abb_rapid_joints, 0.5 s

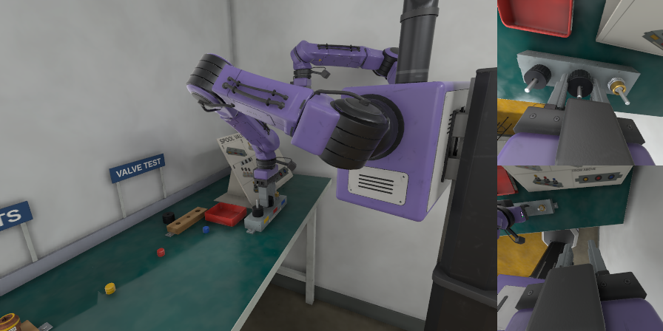R joints 138 43 66 100 -16 -117 67, 460 -181 348, 0 0 -100, 39 -92 0, 31. L joints 115 21 50 109 -56 -65 109, 432 65 59, 0 0 -100, 28 -96 0, 44. Torso joints 712. Base. Camera -122 651 419, 71 -65 -27, -68 -73 -5
T_ROB_R: MoveAbsJ [138.0,43.1,65.7,100.3,-16.4,-116.5,67.4], vmax, fine, tool0;
T_ROB_R: g_MoveTo 31.1;
T_ROB_L: MoveAbsJ [115.4,20.9,50.2,109.0,-56.1,-64.9,108.5], vmax, fine, tool0;
T_ROB_L: g_MoveTo 44.1;
Set_torso [711.8];
Set_base [0.0,0.0,0.0];

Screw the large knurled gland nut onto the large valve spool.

T_ROB_R: MoveAbsJ [138.1,43.0,65.7,100.2,-16.3,-116.6,67.5], vmax, fine, tool0;
T_ROB_L: MoveAbsJ [105.9,27.3,60.0,109.0,-61.5,-76.1,43.3], vmax, fine, tool0;
T_ROB_L: g_MoveTo 33.3;
Set_torso [710.9];
